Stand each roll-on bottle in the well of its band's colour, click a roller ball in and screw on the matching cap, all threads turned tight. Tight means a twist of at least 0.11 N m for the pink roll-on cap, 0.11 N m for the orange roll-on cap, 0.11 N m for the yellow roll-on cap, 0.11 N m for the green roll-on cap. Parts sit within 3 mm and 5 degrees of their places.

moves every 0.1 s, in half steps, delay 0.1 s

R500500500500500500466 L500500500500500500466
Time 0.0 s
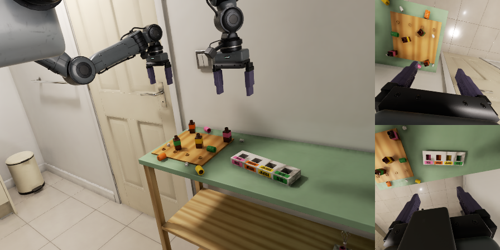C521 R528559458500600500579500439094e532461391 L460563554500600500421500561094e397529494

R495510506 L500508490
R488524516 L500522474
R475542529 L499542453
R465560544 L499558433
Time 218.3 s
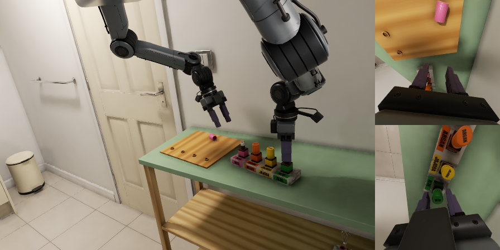C521 R564614447500600500534500594042e544519376 L521607519529592473587486547043e432513535

L462540567513504503500
L467546558512502501500
L476538540509500502500
L484524523506500502500
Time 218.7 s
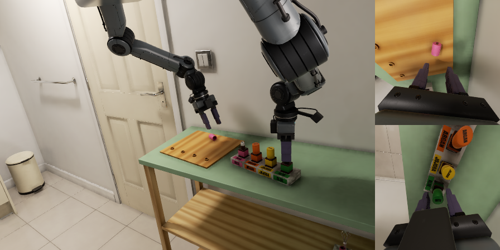C521 R564614447500600500534500594042e544519376 L512615534527595482588484544043e430511537

L494512511
hold
hold
hold
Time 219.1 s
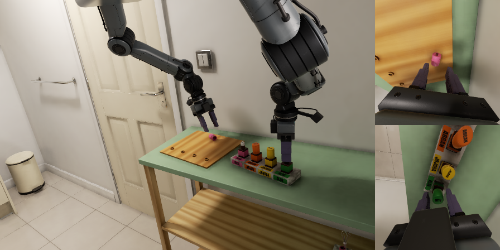C521 R564614446500600500534500594042e544519376 L510619537526595484589483543043e430511537

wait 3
R500500500500500500496
hold
hold
R502500501
hold
hold
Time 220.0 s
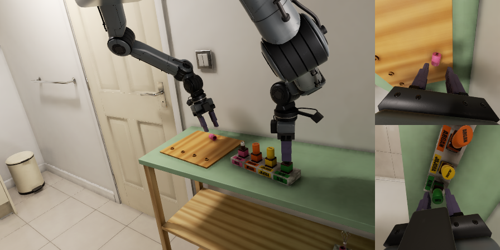C521 R564614447500600500534500594038e544519376 L510619537526595484589483543043e430511537

R498500499500484500500
R498500499500456500500
R502500501500428500500
R502500501500406500500
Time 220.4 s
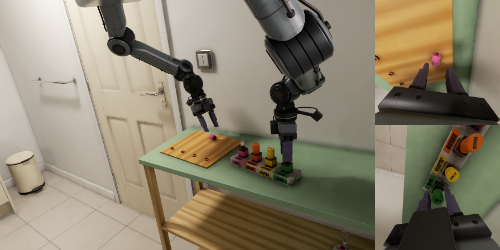C521 R564614447500600500512500599038e546518376 L510619537526595484589483543043e430511537

R501500498500396500500
R500500500500392500500 L500500500
R500500500500392500492
R500498500500392500500
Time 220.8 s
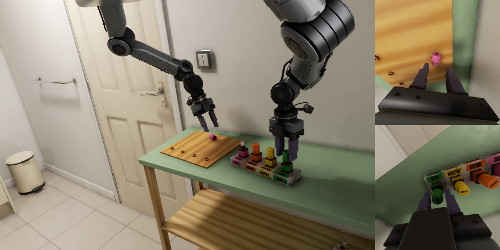C521 R564615447500600500437500578038e555512379 L510619537526595484589483543043e430511537

R500498500499400502500
R500500500499416502500e519482512
R500500500500444500500
R498500499500476500500
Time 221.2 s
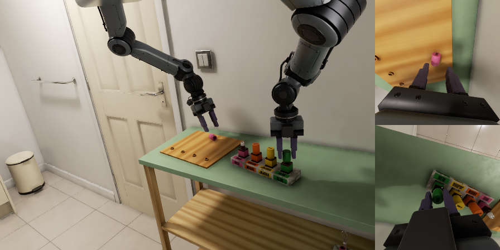C521 R564614447500600500402500519030e561506382 L510619537526595484589483543043e430511537

R500500500
hold
R500500500500500500485
hold
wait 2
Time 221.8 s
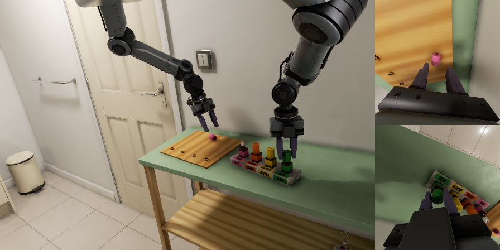C521 R564614447500600500401500513030e562506382 L510619537526595484589483543043e430511537

hold
hold
R500500500500508500500
R500500500500520500500
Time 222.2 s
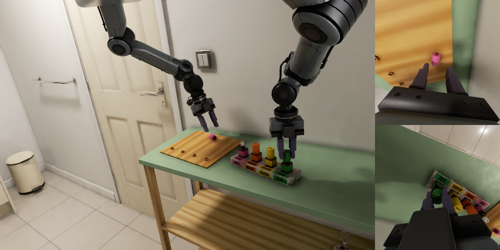C521 R564614447500600500401500514024e562506382 L510619537526595484589483543043e430511537

R500500500500546500500
R500500500500580500500
R500500500500600500500
R500500500500606500500
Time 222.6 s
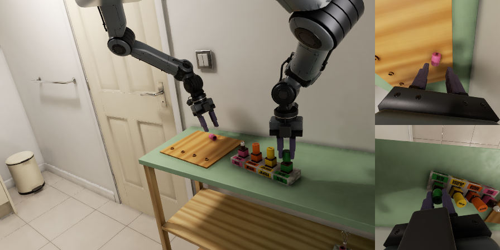C521 R564614447500600500412500548024e559509381 L510619537526595484589483543043e430511537

R500500500500606500500
R500502500500606500500
R500502500500606500500
R500500500500606500500e453530488
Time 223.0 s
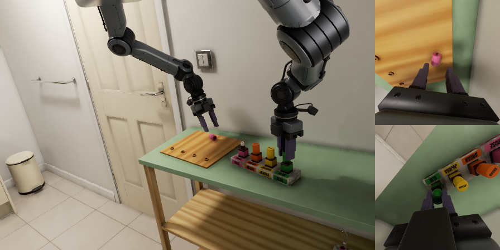C521 R564615447500600500475500597024e552514378 L510619537526595484589483543043e430511537

R500500500500606500500
R500500500500606500500
R500500500500606500500
R500502500500606500500
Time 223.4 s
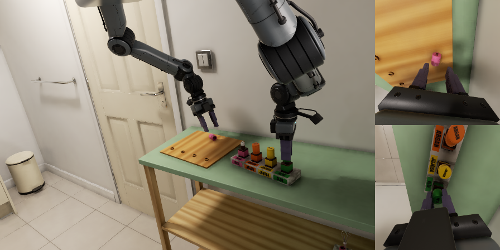C521 R564615447500600500553500585024e542520376 L510619537526595484589483543043e430511537

R500502500498606499500
R500500500498606499500
R500500500500606500500
R501500498500606500500
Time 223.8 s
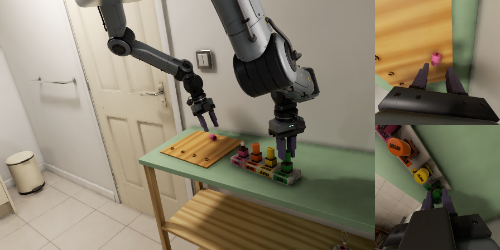C521 R564615447500600500600500509024e526526376 L510619537526595484589483543043e430511537

R500500500500604500500
R500500500498604499500
R500500500498606499500
R500500500500606500500
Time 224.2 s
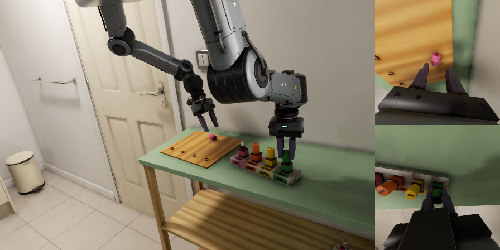C521 R564615447500600500581500442024e518528378 L510619537526595484589483543043e430511537

R500500500500606500500
R500500500500604500500
R500500500500606500500
R500500500498606499500
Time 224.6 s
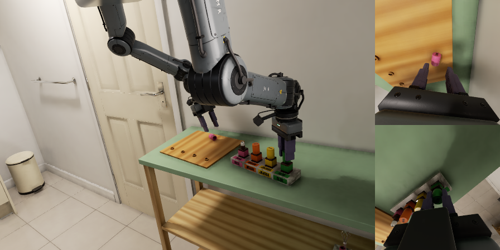C521 R564615447500600500513500401024e509529382 L510619537526595484589483543043e430511537

R500500500498604499500
R500500500500604500500
R500500500500588500500
R500500500498558499500
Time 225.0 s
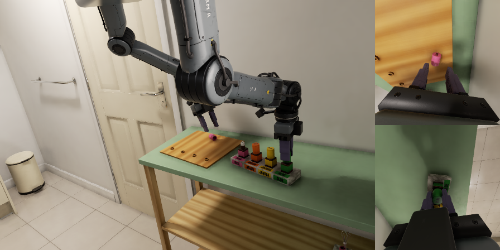C521 R564615447500600500437500422024e503529388 L510619537526595484589483543043e430511537

R500500500500530500514
R500500500500512500500
hold
R500500500
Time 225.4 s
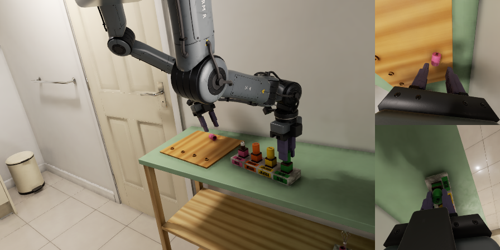C521 R564615447500600500417500444029e501529391 L510619537526595484589483543043e430511537

hold
hold
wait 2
R500500500500486500500
R500500500500466500500
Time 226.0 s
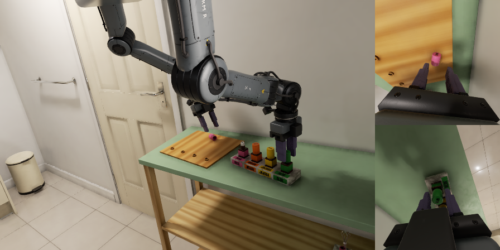C521 R564615447500600500418500443038e501529391 L510619537526595484589483543043e430511537

R501500498500436500500
R500500500500408500500
R500500500500396500500
R500500500500394500500
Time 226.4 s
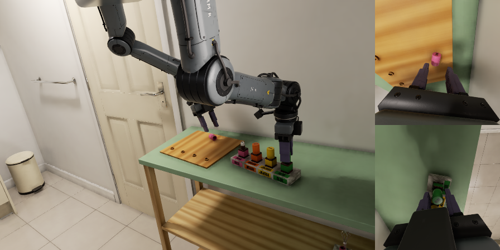C521 R564615447501600500470500405038e505529385 L510619537526595484589483543043e430511537

R500500500502394501500
R500500500500396503500
R503500500499396502500
R502498501500394500500e545496482
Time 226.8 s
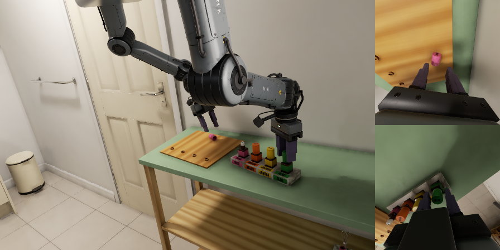C521 R564615447500600500540500408038e510529381 L510619537526595484589483543043e430511537

R500500500502394501500
R501500498502396501500
R499500502500396500500
R499500502500394500500
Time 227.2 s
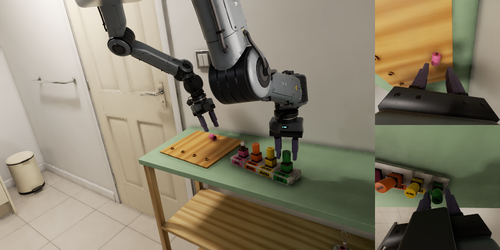C521 R564615447501600500594500466038e520528377 L510619537526595484589483543043e430511537

R500500500499394502500
R501500498499396502500
R502500501500396503500
R500500500502396501500
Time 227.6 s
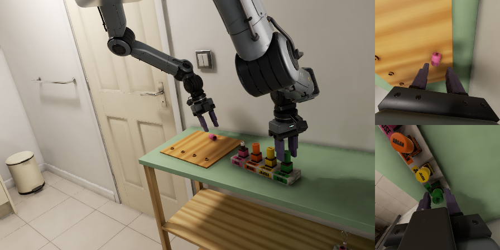C521 R564615447500600500589500545038e532525376 L510619537526595484589483543043e430511537

R500500500500394500500
R500500500500394500500
R502500501500394500500
R500500500499396502500
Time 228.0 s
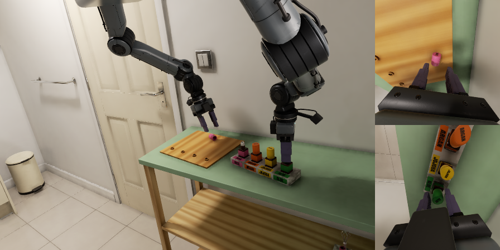C521 R564615447501600500518500598038e547517377 L510619537526595484589483543043e430511537

R500500500499396502500
R500498500500394500500
R500498500500394500500
R500500500500394500492
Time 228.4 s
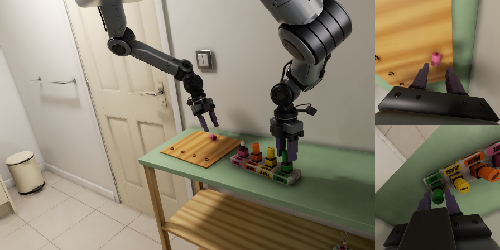C521 R564615447501600500449500586038e554513379 L510619537526595484589483543043e430511537

R500500500500394500500
R500500500499400502500e524478514
R499500502499426502500
R499500502502456501500
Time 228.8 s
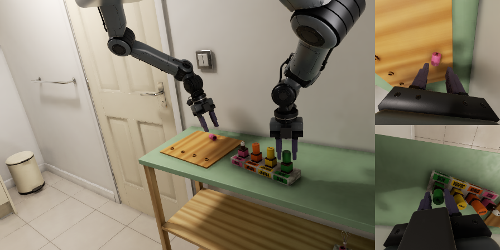C521 R564615446500600500404501527030e561507382 L510619537526595484589483543043e430511537

R500498500502480501500
hold
hold
R499500502500500500485
hold
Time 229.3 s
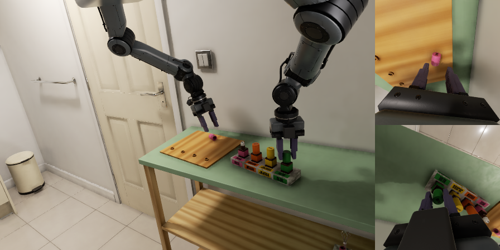C521 R564615447500600500401500513030e562506382 L510619537526595484589483543043e430511537

hold
hold
hold
hold
R500500500500504500500
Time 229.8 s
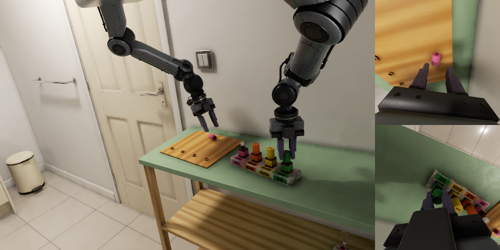C521 R564615447500600500401500513024e562506383 L510619537526595484589483543043e430511537

R500500500500514500500
R500502500500530500500
R500502500500562500500
R500502500500592500500
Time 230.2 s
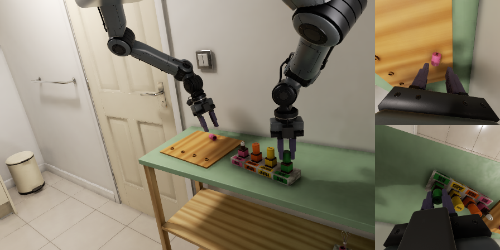C521 R564615447500600500403500525024e561506382 L510619537526595484589483543043e430511537

R500502500500604500500
R500502500500606500500
R500502500500608500500
R500502500500608500500
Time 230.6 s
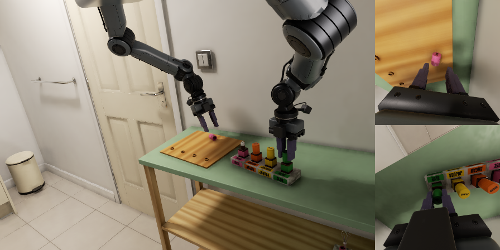C521 R564615447500600500446500584024e555512379 L510619537526595484589483543043e430511537

R500502500500606500500e453530488
R500502500500606500500
R500502500498606499500
R501502498500606500500
